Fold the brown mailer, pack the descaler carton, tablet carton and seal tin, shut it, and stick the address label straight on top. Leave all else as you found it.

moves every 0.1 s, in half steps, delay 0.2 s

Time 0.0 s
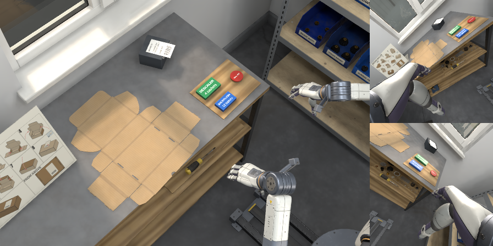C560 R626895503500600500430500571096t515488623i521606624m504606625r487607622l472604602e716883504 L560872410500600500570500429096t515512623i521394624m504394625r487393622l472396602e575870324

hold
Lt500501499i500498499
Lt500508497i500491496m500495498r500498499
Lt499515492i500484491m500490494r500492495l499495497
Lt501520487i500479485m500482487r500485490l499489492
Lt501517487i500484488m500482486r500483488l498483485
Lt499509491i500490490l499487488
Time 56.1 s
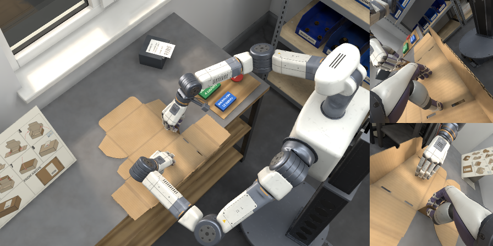C560 R498915490506599509428510431000t516543621i522555624m504556624r487556621l472555609e583868541 L484926445492599508430500428083t515502625i521402625m504406625r488404622l473405607e526887372

R496504500502500500500l501498499
R500502494512500506500
R504502486526500512500
R508502480532502516500
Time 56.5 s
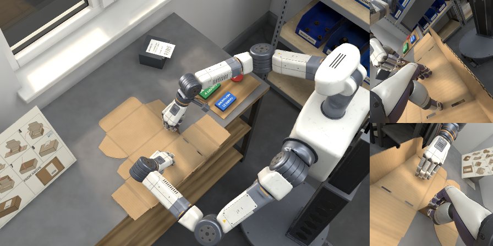C560 R498915490505599510428511431000t515543621i519555624m504556624r487556621l472554609e583867541 L484926445492599508430500428083t515502625i521402625m504406625r488404622l473405607e526887372

R510502478530502518500
R512504480530502520500
R512506478530504520500
R514510474528506520500
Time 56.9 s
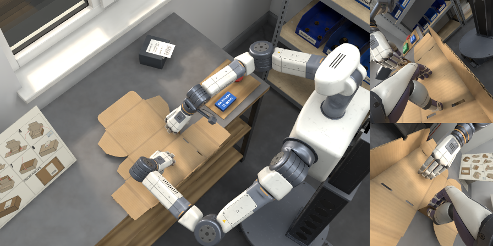C560 R500915487493595531426516435000t515543621i519555624m504556624r487556621l471554609e582865541 L484926445492599508430500428083t515502625i521402625m504406625r488404622l473405607e526887372

R518514470526508520500
R520520468520512518500
R520526466514516514500
R520532464506520512500e500548464
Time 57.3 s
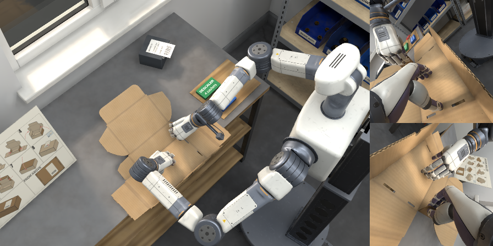C560 R503915483481585550420516442000t514543621i519554624m504556624r487556621l471554609e581864539 L484926445492599508430500428083t515502625i522402625m504406625r488404622l473405607e526887372

R518538468496524510500e506558466
R514544476488522508500t508530483r501498499l504497499e516562476
R508542484488518508500e522562480
R506544490488514506500e522554486
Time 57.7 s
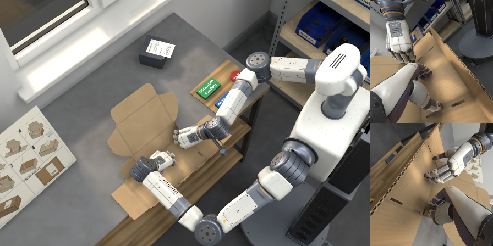C560 R506919477479581555412509454000t512543621i519554624m504555624r487556621l472557609e580871532 L485926445492599508430500428082t514502625i522402625m504406625r488404622l473405607e526887372

R502542496490510504500i501480490r500499500l499498500
R498540502494508500500
R496538504
R496530506t508529484i501479489r500497499l500498500
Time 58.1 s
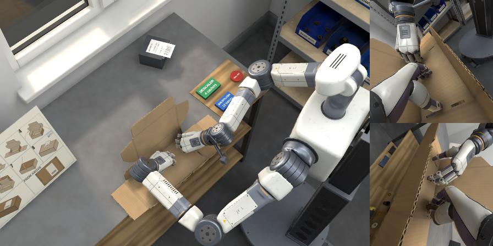C560 R508925474479583551408501461000t513543621i519555624m504555623r488555621l473555609e584881529 L485926445492599508430500428082t514502625i522402625m504406625r488404622l473405607e526888372

R498530506498502496500t506530483i501481491
hold
L498524500
hold
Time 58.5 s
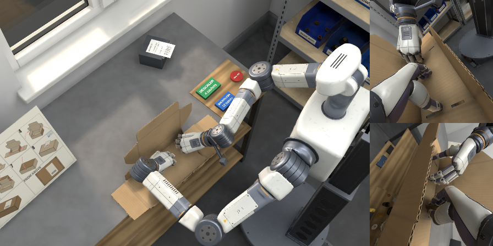C560 R507926474478583552407499462000t514543621i520554624m504554623r488554620l473553609e584882529 L485927445492599508430500428083t514502625i521403625m504406625r488404622l473405607e526887372

hold
hold
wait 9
L488496488500486494500t502483501i500513501m500506500r500508500l500506502
L478472474502472488500t503467499i499521501m500510500
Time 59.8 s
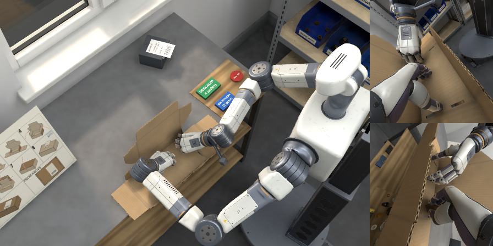C560 R507925474478583552407499463000t515543621i522554624m504554623r488554620l473553609e584882529 L485927445492599508430500428083t513502625i521403625m504406625r488404622l473405607e526888372

L465462458504466486500t504458493i499523499m500513499
L455468447504464488500t503464489i499522496m500515498r500508500l499505500
L447482441506464488500t499513500i501500499m500507500r500511500l499507499
L441490439506464490500t498523505i501494501m500504501r500511500l499507500
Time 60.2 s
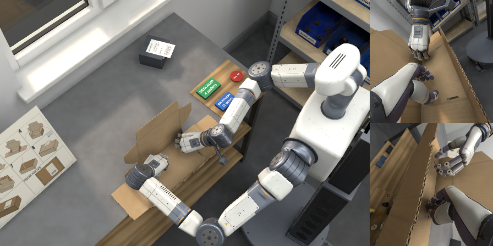C560 R507925474478583551407499463000t515543621i522554624m504554623r488554620l473553609e584882529 L480920438499600509446507416026t517464622i520427625m504418625r488412622l474414610e527885368

L437496439504464490500l499503499
L437498447504466488500l499500499
L431502459502466486500l500500499
L426508469502466486500l500501499
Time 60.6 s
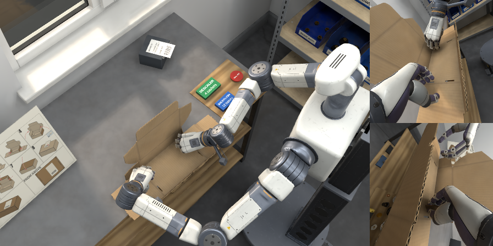C560 R507925474478583551407499463000t515543621i522554624m504554623r488554620l473553609e584882529 L468918426503599513470513405041t515480624i521425625m504425625r488424622l472422610e528882364

L426512475502468486500
L426512479500468486500
L428514491500468486500
L432518505502472486500
